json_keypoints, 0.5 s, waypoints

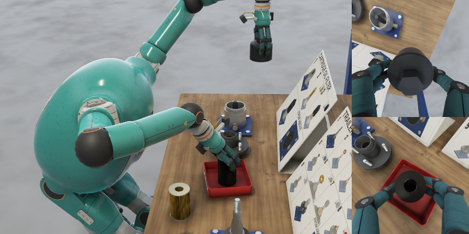R 468 -170 83, 34 43 -84, 79 -61 1, 51, tips 0 -34 145, 12 33 147, -12 34 147. L 505 360 258, 0 0 -100, -39 92 0, 76, tips 0 48 145, 12 -44 147, -12 -45 146. Base. Camera 684 -1380 870, -26 85 -46, 96 27 -5
{"right": {"points": [427.6, -221.8, 183.0, 440.0, -148.5, 82.3, 496.2, -191.5, 82.8], "thumb": [0.0, -34.3, 144.9], "index": [11.5, 33.2, 146.6], "middle": [-11.5, 33.8, 146.6]}, "left": {"points": [504.4, 360.1, 377.8, 486.3, 404.3, 257.8, 523.4, 316.1, 257.9], "thumb": [0.0, 47.9, 145.4], "index": [11.5, -44.2, 146.7], "middle": [-11.5, -45.3, 146.5]}, "base": [0.0, 0.0, 0.000]}

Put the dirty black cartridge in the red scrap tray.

{"right": {"points": [419.2, -245.6, 228.5, 422.7, -167.7, 127.8, 492.6, -216.7, 128.5], "thumb": [0.0, -45.3, 145.1], "index": [11.5, 44.5, 146.7], "middle": [-11.5, 44.2, 146.7]}, "left": {"points": [504.2, 360.1, 378.3, 489.1, 397.2, 258.2, 520.3, 323.1, 258.3], "thumb": [0.0, 29.2, 144.3], "index": [11.5, -30.0, 145.7], "middle": [-11.5, -30.2, 145.4]}}
